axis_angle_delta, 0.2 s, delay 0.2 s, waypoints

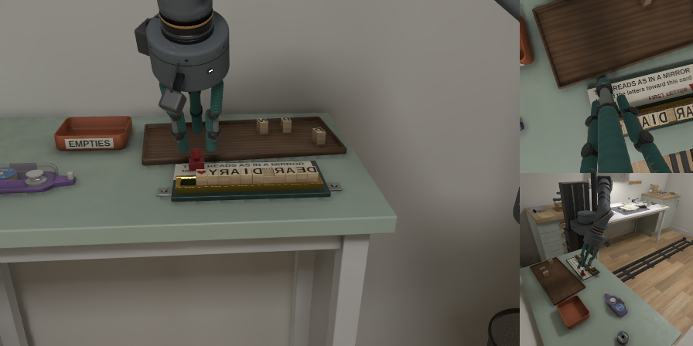R 527 -299 64, -2 -45 -89, -88 -42 24, 33. Camera 516 408 342, -11 -89 -43, -99 11 2

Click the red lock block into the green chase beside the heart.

position: 0.2 -0.6 0.9; rotation: 1.00 -0.05 0.01 24.0; gripper: 3.0
